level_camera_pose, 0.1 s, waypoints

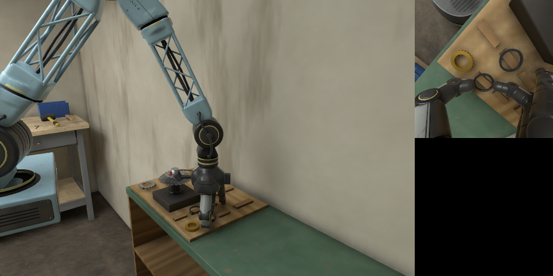R -2 483 782, 0 100 0, 16 0 99, 35, tips 0 -30 158, 30 112 167, 0 28 159, -30 111 168. Camera 505, 0 28 96, 100 2 0
R499621445500600500516500599035t500500500i500500500m500500500r500500500

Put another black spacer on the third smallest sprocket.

R499620445500600499517500599020t500503499i500493504m500497499r500501498
